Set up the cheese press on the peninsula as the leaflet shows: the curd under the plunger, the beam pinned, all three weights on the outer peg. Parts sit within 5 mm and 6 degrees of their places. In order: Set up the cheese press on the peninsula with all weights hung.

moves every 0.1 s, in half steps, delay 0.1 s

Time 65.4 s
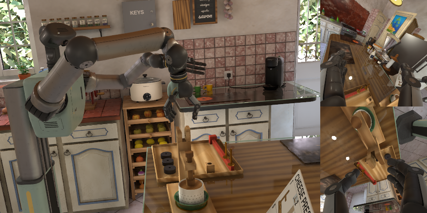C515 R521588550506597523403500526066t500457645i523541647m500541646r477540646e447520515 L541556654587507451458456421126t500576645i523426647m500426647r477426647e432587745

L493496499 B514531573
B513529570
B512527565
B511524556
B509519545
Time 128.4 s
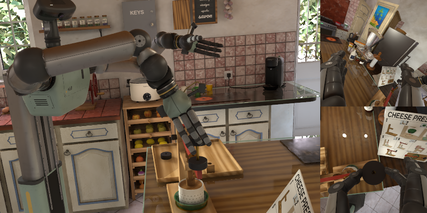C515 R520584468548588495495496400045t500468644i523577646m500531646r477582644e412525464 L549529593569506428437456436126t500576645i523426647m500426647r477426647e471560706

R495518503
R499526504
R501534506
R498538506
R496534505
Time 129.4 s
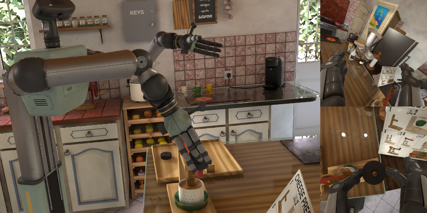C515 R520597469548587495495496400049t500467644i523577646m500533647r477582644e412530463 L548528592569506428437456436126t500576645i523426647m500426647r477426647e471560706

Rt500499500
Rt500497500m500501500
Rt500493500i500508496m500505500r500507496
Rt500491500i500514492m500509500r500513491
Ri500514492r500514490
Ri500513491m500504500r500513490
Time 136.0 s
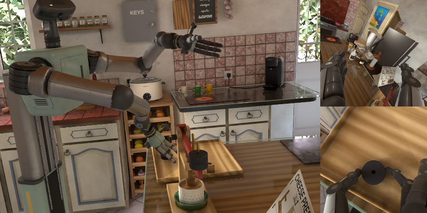C515 R497664626544586526557495418051t500464645i523603629m500533647r477600631e457567539 L549528593569506428437456436126t500576645i523426647m500426647r477426647e472560706

Rt500503499m500493499r500502498
Rt500512497i500496504m500478494r500499500
Rt500521493i500494505m500465487r500497503
Rt500525492i500494505m500462485r500494504
R497496497t500526492i500494505m500462485r500494504
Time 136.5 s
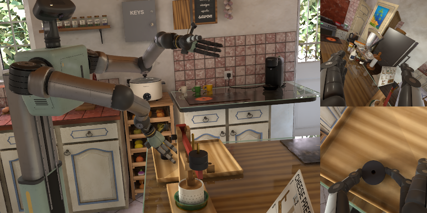C515 R497664626544586526557495418046t500467645i523598633m500531646r477596635e457567539 L549528593569506428437456436126t500576645i523426647m500426647r477426647e472560706

R497484497t500525492i500494505r500494504
R498470499i500493505r500493504
R497454500t500524493m500463486r500493504
R497444497r500493504
R495452496i500496503m500464486r500493504
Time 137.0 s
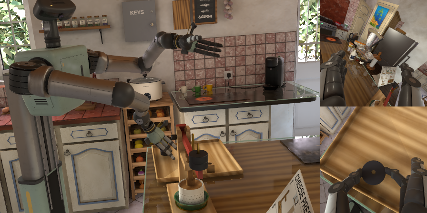C515 R497655626544586526557495418046t500467645i523590639m500531646r477586641e459562538 L549528593569506428437456436126t500576645i523426647m500426647r477426647e472560706

R497464497i500495503r500493504
R497480500
Ri500499500r500496502
Ri500499500
Ri500498501
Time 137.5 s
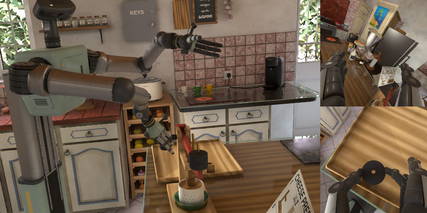C515 R497651626544586526557495418046t500467645i523584643m500531646r477578645e459560537 L549528593569506428437456436126t500576645i523426647m500426647r477426647e472560706

Ri500496502
hold
R497496495
Rt500523493i500497501
R497496495
hold
Ri500498501
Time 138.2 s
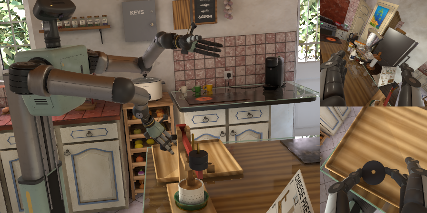C515 R497651625544586526557495418046t500467645i523579645m500531646r477578645e459560537 L549528593569506428437456436126t500576645i523426647m500426647r477426647e472560706

hold
R493492489
R490484468500504500500
R485476442500508500500
R479468418500510500500
R476462406500510500500
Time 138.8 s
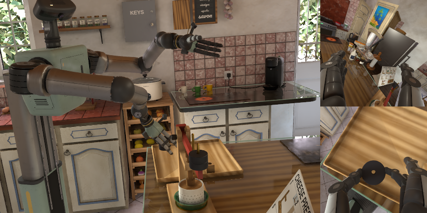C515 R494648617545586524554495416046t500467645i523577645m500531646r477578645e459557526 L549528593569506428437456436126t500576645i523426647m500426647r477426647e472560706

R477460401500510500500
R478460400500512500500e477478414
R478460400500512500500
R481458400499512502500
R484458399499512502500
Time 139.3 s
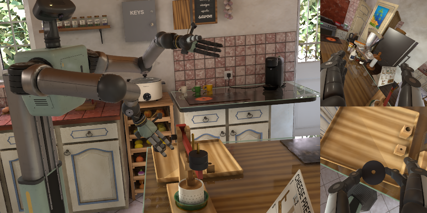C515 R489637589547586520545496411046t500467645i523577645m500531646r477578645e452549502 L549528593569506428437456436126t500576645i523426647m500426647r477426647e472560706

R484458402500512500500
R487456399500512500500
R490454402500512500500
R491456403500512500500
R495454401498512499500
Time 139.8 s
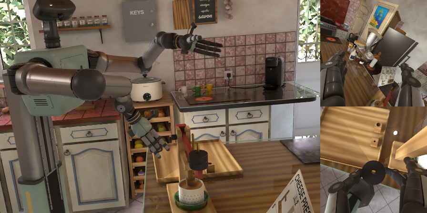C515 R486626562549586514534496406046t500467645i523577645m500531646r477578645e436541480 L549528593569506428437456436126t500576645i523426647m500426647r477426647e471560706

R500454405497512500500e429470438
R504452406499512502500e429470445 Le503500497
R510450405500512500500e425474450
R510454405500512500500e427484456
R519448407500512500500e435480466
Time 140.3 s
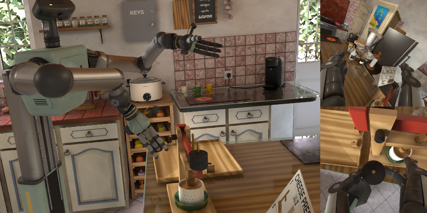C515 R488614536550586508524496403046t500467645i523577645m500531646r477578645e416534465 L549529593569506428437456436126t500576645i523426647m500426647r477426647e471560706

R520450405500512500500
R520450408500510500500
R523450408498512499500
R526452411498512499500
R526452411500512500500
